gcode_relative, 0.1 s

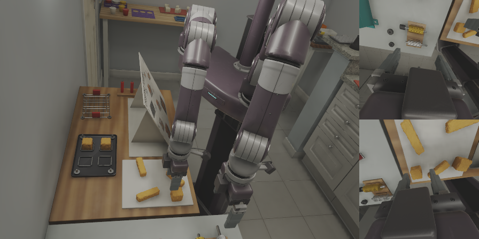R 352 189 97, 0 -1 -100, -37 -93 1, 54. L 344 405 226, -1 0 -100, -40 -92 1, 94. Base. Camera 753 642 822, -51 -61 -61, -83 54 15

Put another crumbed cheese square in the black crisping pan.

T1 G91 G1 X-4.2 Y4.7 Z-3.5
